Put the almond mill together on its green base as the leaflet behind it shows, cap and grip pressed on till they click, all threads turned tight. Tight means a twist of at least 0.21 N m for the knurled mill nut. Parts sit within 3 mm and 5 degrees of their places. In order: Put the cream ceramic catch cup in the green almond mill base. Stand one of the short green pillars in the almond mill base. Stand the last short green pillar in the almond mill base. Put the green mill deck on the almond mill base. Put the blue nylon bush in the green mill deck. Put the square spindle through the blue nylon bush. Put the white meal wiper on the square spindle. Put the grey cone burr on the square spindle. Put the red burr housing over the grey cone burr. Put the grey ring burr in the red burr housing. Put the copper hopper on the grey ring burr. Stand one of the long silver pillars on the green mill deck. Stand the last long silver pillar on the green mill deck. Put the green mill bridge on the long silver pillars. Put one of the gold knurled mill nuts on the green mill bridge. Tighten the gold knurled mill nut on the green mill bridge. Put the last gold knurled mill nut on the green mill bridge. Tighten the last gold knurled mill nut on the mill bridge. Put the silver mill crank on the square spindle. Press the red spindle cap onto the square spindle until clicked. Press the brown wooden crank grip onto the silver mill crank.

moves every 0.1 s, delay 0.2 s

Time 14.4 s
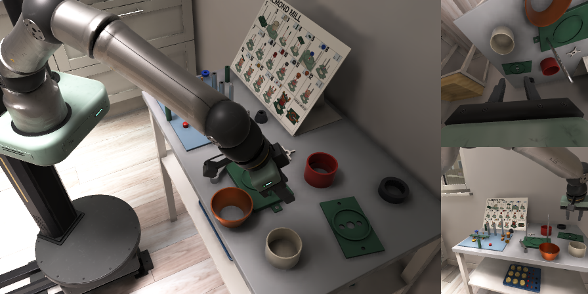C546 R529652370553585508484500599029e423576408

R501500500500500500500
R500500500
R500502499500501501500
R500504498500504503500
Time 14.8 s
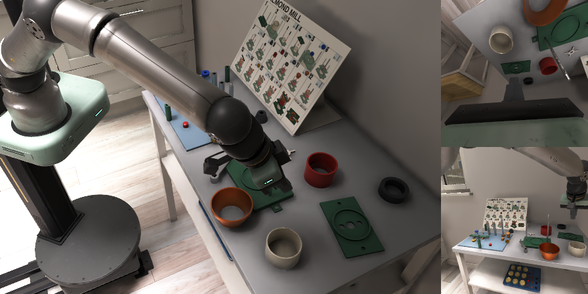C546 R529652370552585508484500599000e423576408

R501514494499510506500
R502526490499516510540
R502535489500521514540
R502541487501524516540
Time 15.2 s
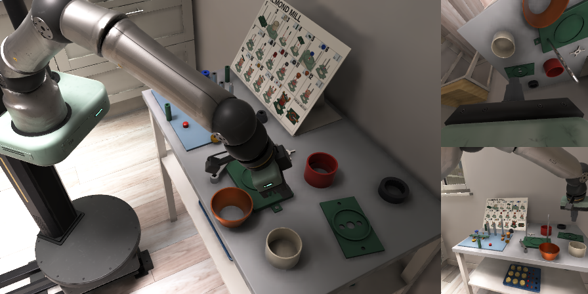C546 R530659367545590501499500600015e429580411

R502542487503524516540
R502541488504523515540
R501534492503518511518
R500526496502512507500
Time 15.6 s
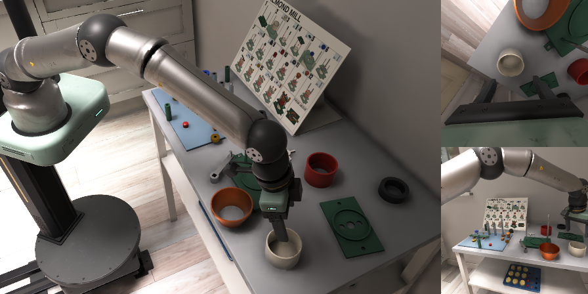C546 R530677362520598493535499594095e444599413

R500517498501506504500
R500510499
R500504499500501500500
hold
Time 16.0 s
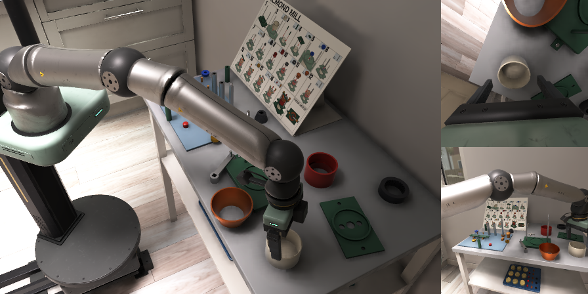C546 R531685361512599493545500589098e448611412

hold
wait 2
R500501500
R500505500
R500510500
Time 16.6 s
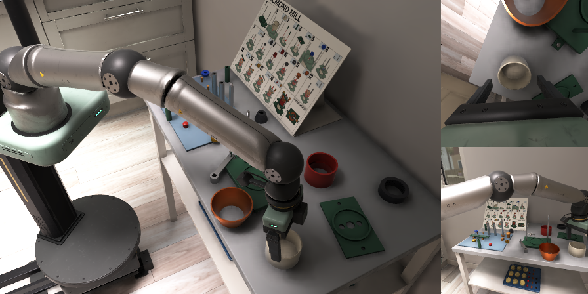C546 R531685360512599493546500589098e448611412

R500515500
R500518500
R500515500
R500508500
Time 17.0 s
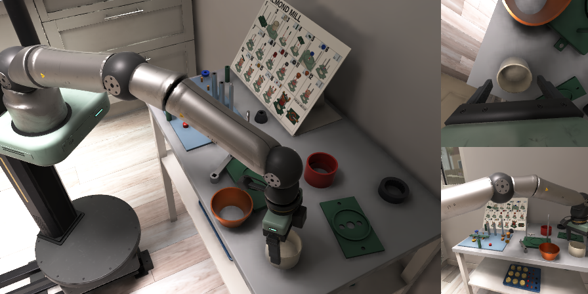C546 R531690360512599493546500589098e449614412

R500503500
hold
hold
R500500500500500500460
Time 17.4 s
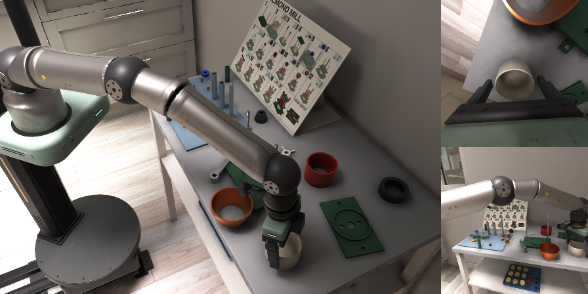C546 R531694360512599493546500589098e449615411

R500500500500500500460
R500500500500500500460
R500500500500500500490
R500500500500500500490
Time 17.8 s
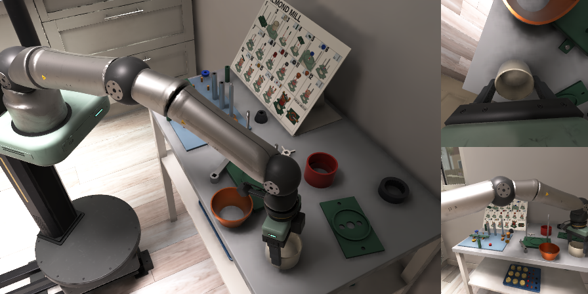C546 R531694360513599493546500589079e449615411

R500500500500500500490
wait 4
R500495501
R499489503
R499475508
R498462512
R496452517
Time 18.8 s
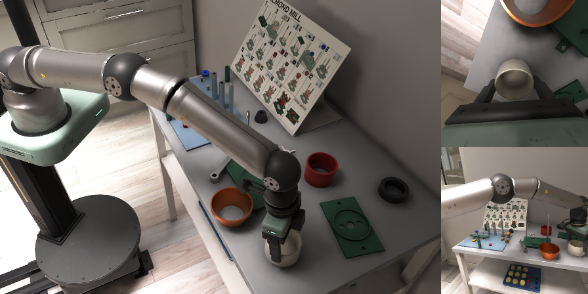C546 R530688362513599493546500589079e448610413

R496447520
R496445521
R496445521
R496445521
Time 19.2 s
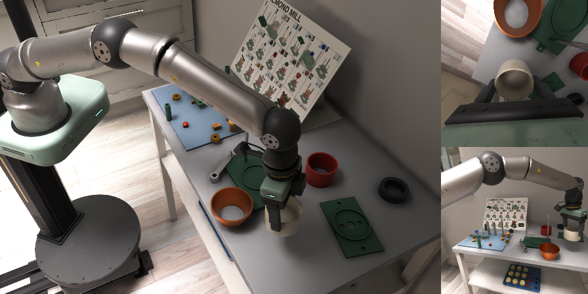C546 R529666370513599493546500589079e444593420

R496447522
R495452525
R495459530
R493472539
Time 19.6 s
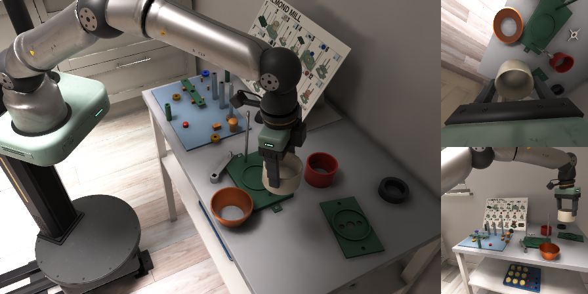C546 R527643381513599493546500589079e439581427

R491486548
R490495553
R490502553
R491514543
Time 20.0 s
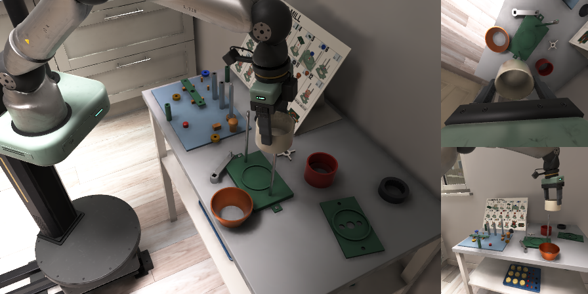C546 R523635401513599493546500589079e432568438

R494526531
R497541516
R499552506
R500557501
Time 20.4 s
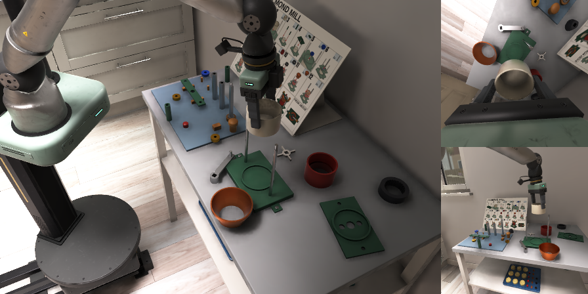C546 R520646415512599493546500589079e430565445

R500557500
R500556500
R500553500
R500542500
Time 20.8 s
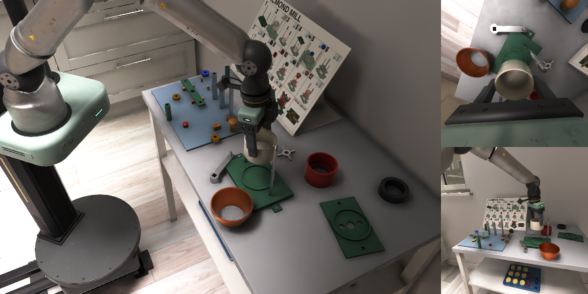C546 R520672415512599494546500589079e437572444

R499530499
R499517499
R500507500
hold
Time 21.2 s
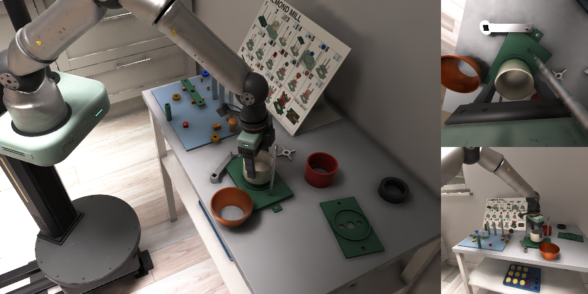C546 R520687415512599493546500589079e442578442

R500500500
R500500500
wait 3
R500500500
R500502500
R500503500
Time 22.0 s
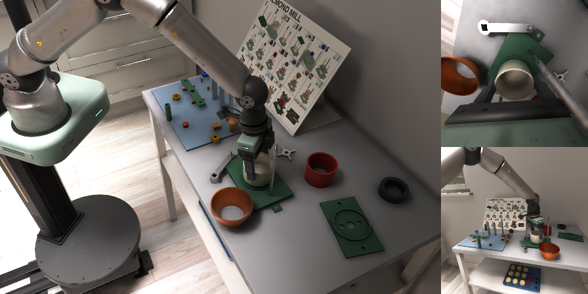C546 R520687415512599493546500589079e442578442

R500504500
R500504500
R500504500
R500503500
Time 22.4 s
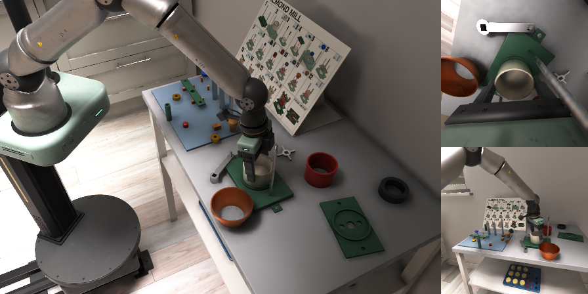C546 R520689415513599493546500589079e443579442

hold
hold
R500500500500499499510
hold
R500501500500500500500
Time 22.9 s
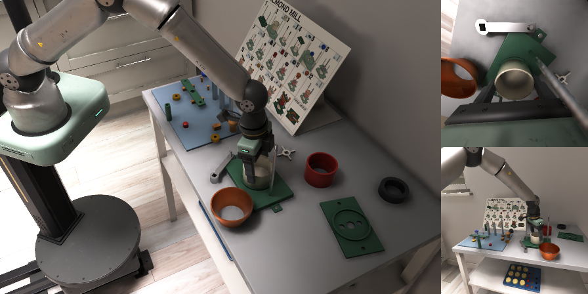C546 R520690415513599493546500589079e443579442

hold
hold
hold
R500494500
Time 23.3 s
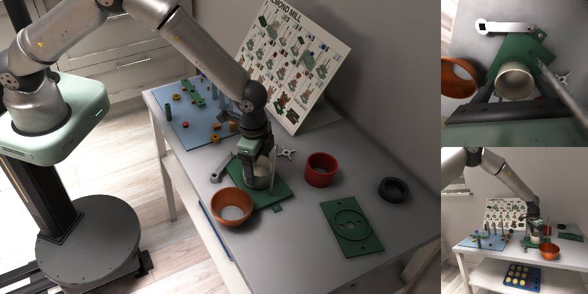C546 R520690415513599493545500589089e443579442

R500487500
R500474500
R500461500500500500460
R500450500500500500460
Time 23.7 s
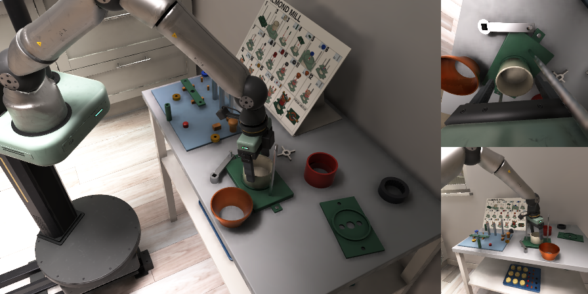C546 R520684415513599494545500589089e440576443

R500444500500500500460e483480508
R499443500500500501480
R497446503501501501500
R489457510502504503500
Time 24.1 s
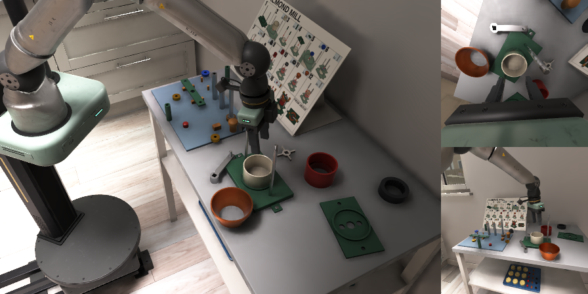C546 R520660415513599493545500589036e433567445

R479469519503507506500
R468484530504511508500
R459495538506514510500
R456499542508515510500
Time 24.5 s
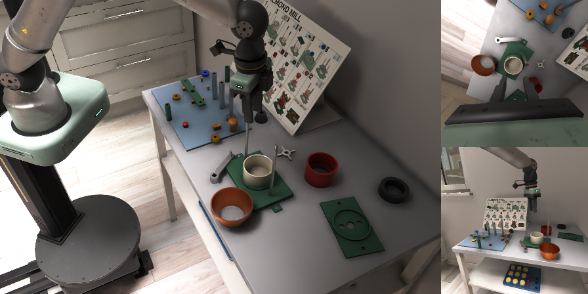C546 R511645424505600497555500584036e425560449

R456500542509515510500
R455500542509515510500
R456502543509515510500
R458509541510514509500
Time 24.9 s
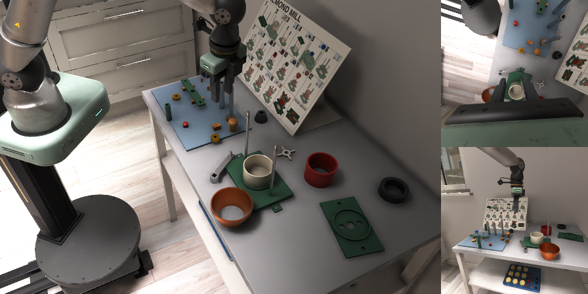C546 R491645442491599510572499569036e414553454

R461517539510513507500
R463526537510513506500
R465532536509512506500
R467535534509512506500
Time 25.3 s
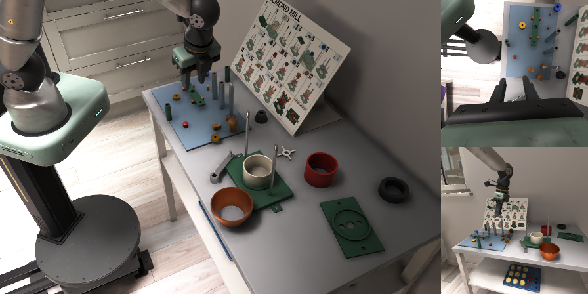C546 R474652460484595527585499552036e407549456

R468536533509511505500
R470536530509510504500
R475535526508509503500
R483531517505507502500
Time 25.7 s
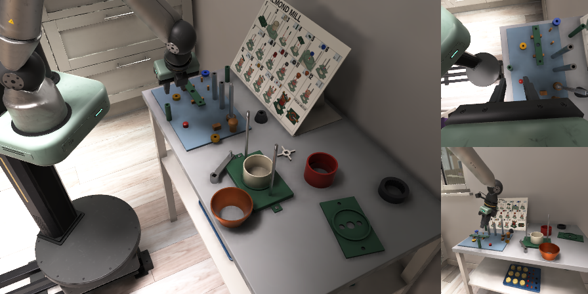C546 R459668474483589542593500537036e408550456

R491524509502504500500
R496516504501501500500
R499508501
R500503500
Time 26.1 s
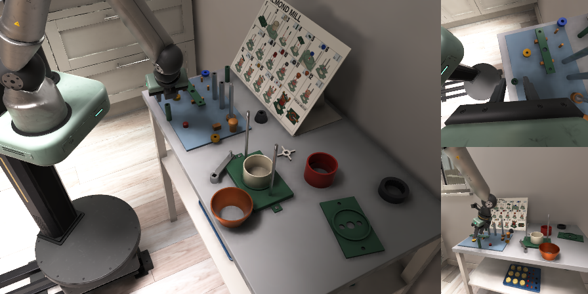C546 R454679480485587547595500531036e414553456

hold
R500500500
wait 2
R500505500
R500511500
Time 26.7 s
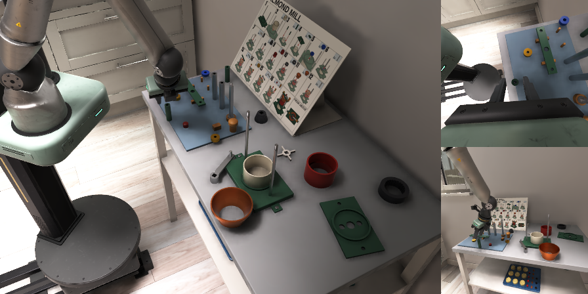C546 R454680480485587547595500531036e414553456

R500517500
R500520499
R500516499
R500509500
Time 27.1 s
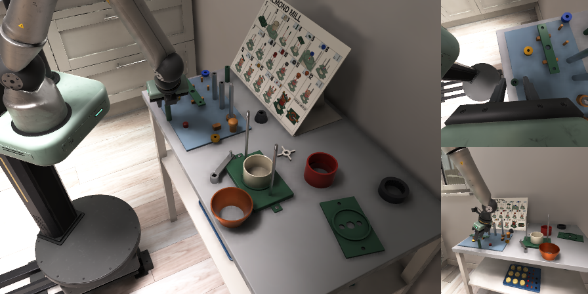C546 R454686480484587547595500531036e420557455

R500504501
hold
hold
R500500500500500500464
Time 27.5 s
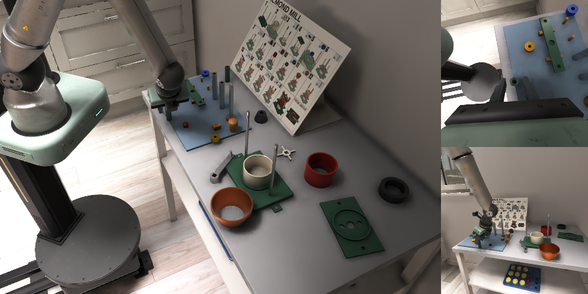C546 R454689480484587547595500531036e422558455

hold
hold
hold
hold
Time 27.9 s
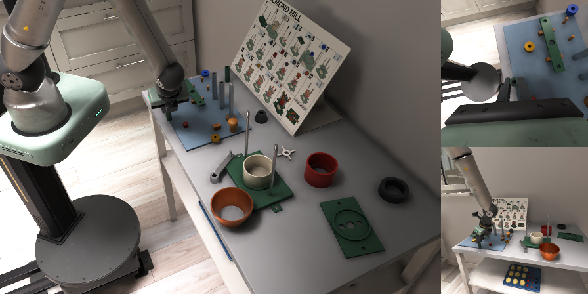C546 R454689480484587547595500531017e422558455

hold
R502496498500501500500
R505491496
R513482490500501500500
R521473482500502500500
R528467476500504500500
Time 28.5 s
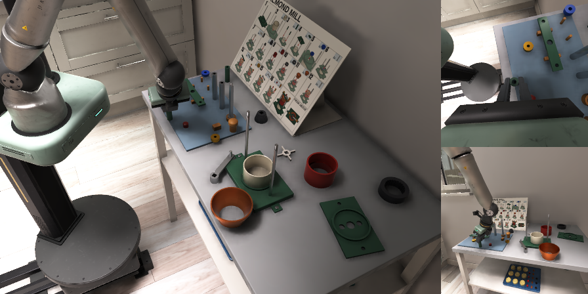C546 R456687478485587548595500530017e420557454

R533464472500505500500
R535463471500504500500
R535463471500504500500
R535463471500505500500
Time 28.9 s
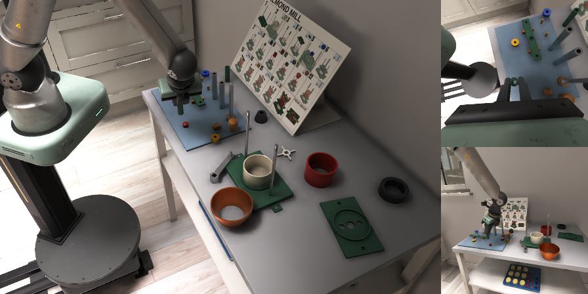C546 R469671467488587548597500524017e416554452

R535463470500505500500
R536463471500504500500e509506495
R536464471500504500500e512509494
R536466471501505500500e515511491
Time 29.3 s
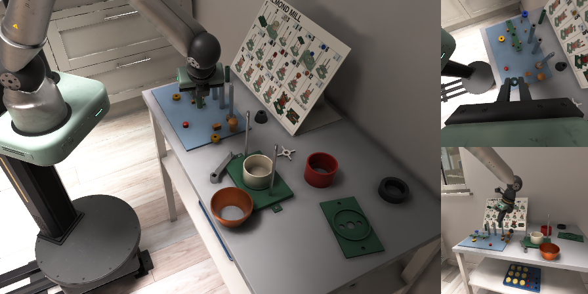C546 R485654454491587549598500518017e418556449

R536469469501505499500
R538478469500505499500
R538488469500505500500
R530498476500504500500
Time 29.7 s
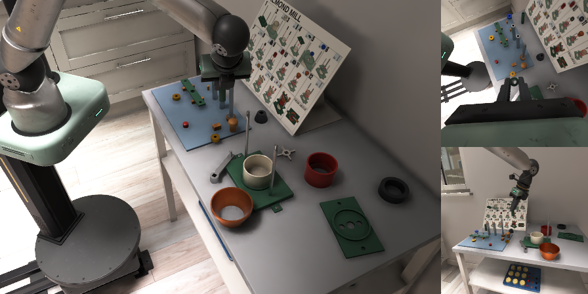C546 R501640440495587550599500511017e426562444

R520504484500503499500
R511505492
R504505497
R500503500
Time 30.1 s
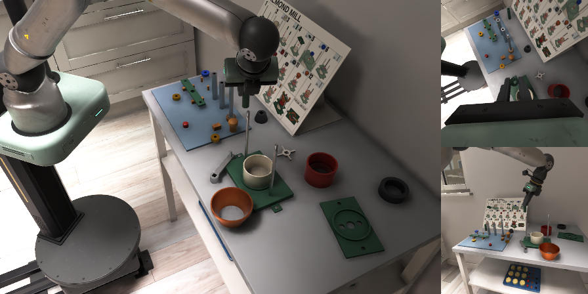C546 R512639431498587550600500505017e434570439

R500502501
hold
hold
hold
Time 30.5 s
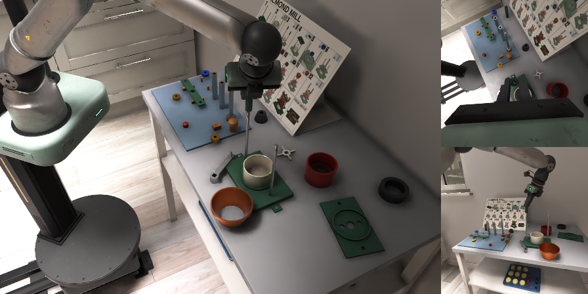C546 R513640431498587550600499505017e434570439

hold
R500501500
R500502500501500501500
R500503500
R500504500
R499505500
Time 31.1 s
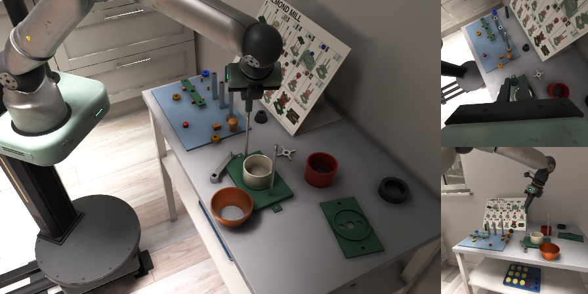C546 R513641431497586550600500505017e435571439

R500505500
R500503500
hold
hold
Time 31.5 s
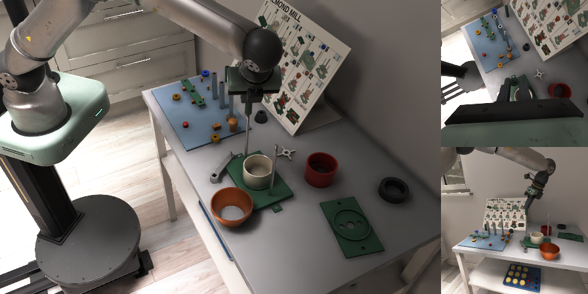C546 R513643431497586550600500505017e435571439

hold
R500508500
R500518500
R500528500
R500534499
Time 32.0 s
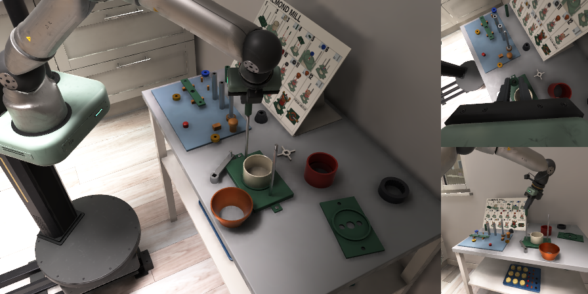C546 R513645431497586550600500505017e436572438

R500537500
R500538500
R500538500
R500537500
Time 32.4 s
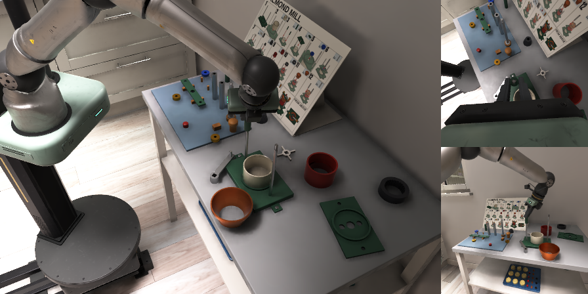C546 R513660431497586550600500505017e440577437

R500537500
R500537500
R500533500
R500526500
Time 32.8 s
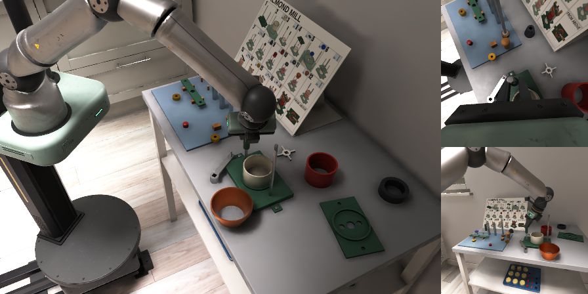C546 R513677431497586550600500505017e444584435

R500516500
R500508500
hold
hold
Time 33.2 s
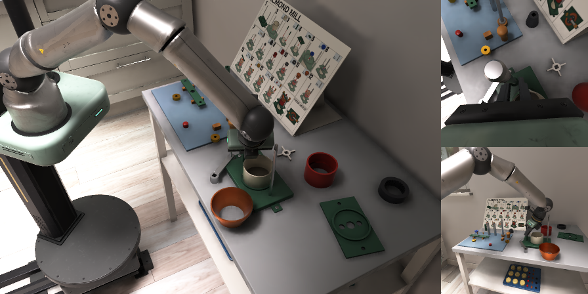C546 R513687431497586550600500505017e446587434

R500501500500500500510
hold
hold
hold
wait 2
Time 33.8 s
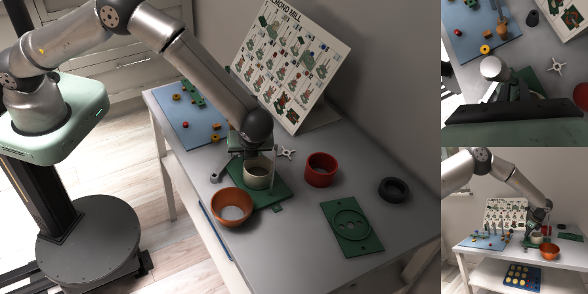C546 R513688431497586550600500505027e446587434

hold
hold
R500494500
R500487500
R500474500
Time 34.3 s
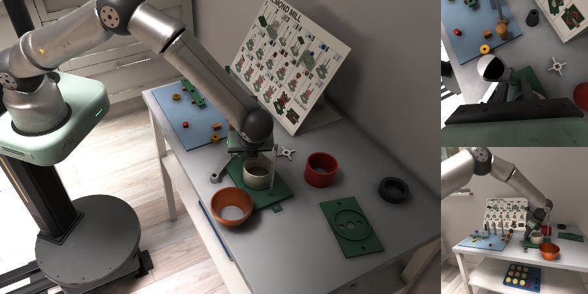C546 R513687431497586550600500505027e446587434

R501462500500500500509e491484508
R500451501
R500448503
R498454511
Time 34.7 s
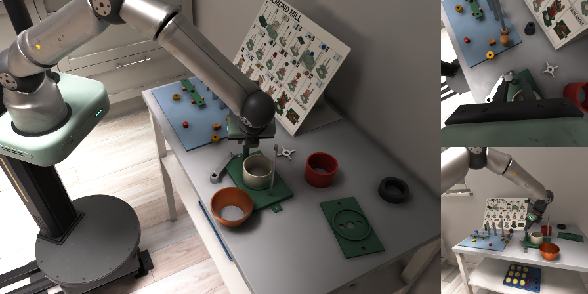C546 R513671431498586550600500505036e442580437

R497466523
R496481539
R495493550
R495499556
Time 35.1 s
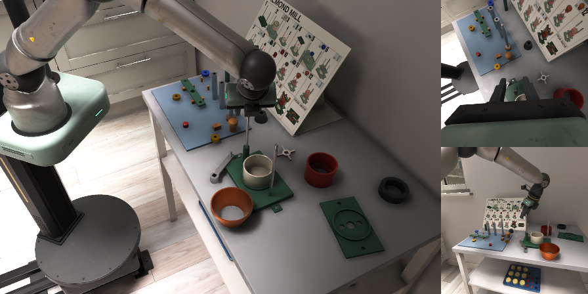C546 R512655441498586550600500505036e436571443

R494500557
R494500557
R494499557
R494500557
